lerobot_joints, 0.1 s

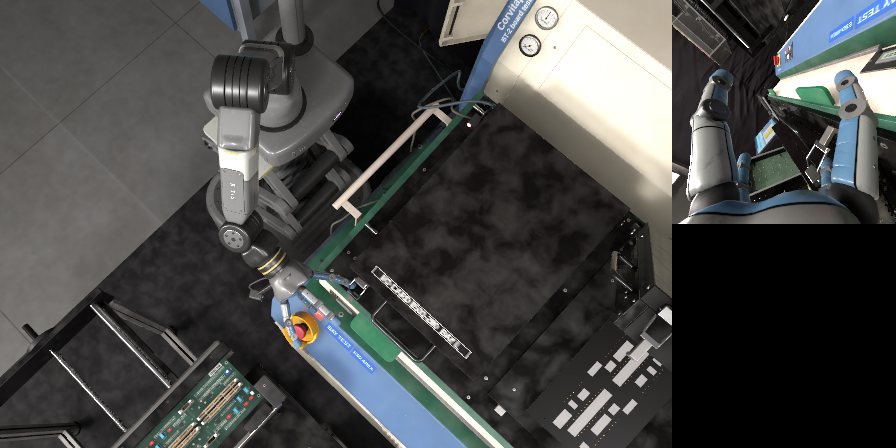R joints 52 28 114 -76 -47 -49, 443 -278 415, 90 0 -43, 0 100 -1, 126, tips 0 -73 123, 72 0 123, 0 79 121, -72 0 123. Torso joints 209. Camera 583 -391 1658, -19 20 -96, 73 69 0
{"j1.pos": 52.2, "j2.pos": 28.3, "j3.pos": 113.7, "j4.pos": -76.3, "j5.pos": -47.2, "j6.pos": -48.8, "grip.pos": 100, "thumb_x.pos": 0.0, "thumb_y.pos": -72.8, "thumb_z.pos": 123.1, "index_x.pos": 72.5, "index_y.pos": 0.0, "index_z.pos": 123.2, "middle_x.pos": 0.0, "middle_y.pos": 78.7, "middle_z.pos": 120.5, "ring_x.pos": -72.4, "ring_y.pos": 0.0, "ring_z.pos": 123.3, "t1.pos": 208.7}

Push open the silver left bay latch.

{"j1.pos": 54.3, "j2.pos": 26.8, "j3.pos": 115.9, "j4.pos": -77.3, "j5.pos": -49.2, "j6.pos": -50.5, "grip.pos": 94, "thumb_x.pos": 0.0, "thumb_y.pos": -72.5, "thumb_z.pos": 123.2, "index_x.pos": 72.3, "index_y.pos": 0.0, "index_z.pos": 123.3, "middle_x.pos": 0.0, "middle_y.pos": 59.4, "middle_z.pos": 127.4, "ring_x.pos": -72.3, "ring_y.pos": 0.0, "ring_z.pos": 123.3, "t1.pos": 208.7}
